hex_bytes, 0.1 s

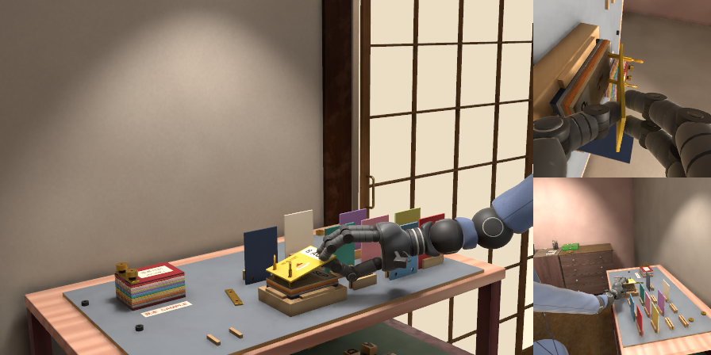R 122 446 1336, -99 13 -5, -13 -98 -13, 0, tips 0 -11 176, 15 9 177, -15 9 178. Base. Camera 552, 0 20 98, 100 2 0

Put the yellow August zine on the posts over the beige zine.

8048018008108017F7FFF800800800800800800800800800800800800
